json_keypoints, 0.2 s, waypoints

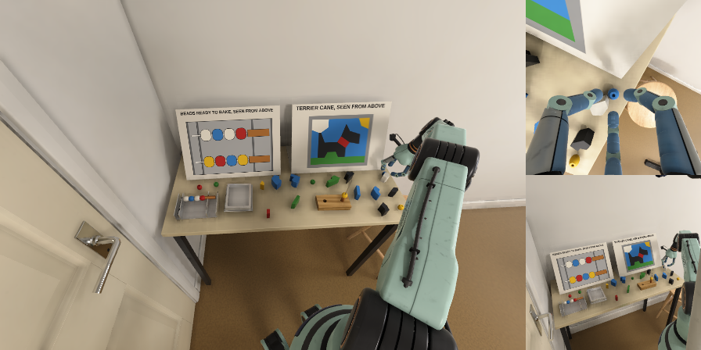R 358 -622 813, 26 1 -97, -46 -88 -13, 36, tips 0 -26 147, 22 13 147, -22 12 146. Base. Camera 42 173 1519, 58 -31 -75, -47 -88 0
{"arm": {"points": [326.7, -623.0, 928.6, 370.4, -598.0, 816.2, 344.8, -646.8, 809.1], "thumb": [0.0, -26.3, 146.8], "index": [22.3, 12.7, 146.6], "middle": [-22.1, 12.5, 146.2]}, "base": [0.0, 0.0, 0.000]}

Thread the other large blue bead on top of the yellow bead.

{"arm": {"points": [327.7, -623.3, 908.8, 371.9, -598.4, 796.5, 346.1, -647.5, 789.4], "thumb": [0.0, -26.6, 146.7], "index": [22.7, 13.0, 146.6], "middle": [-22.8, 13.2, 146.3]}, "base": [-0.3, -0.1, 0.000]}
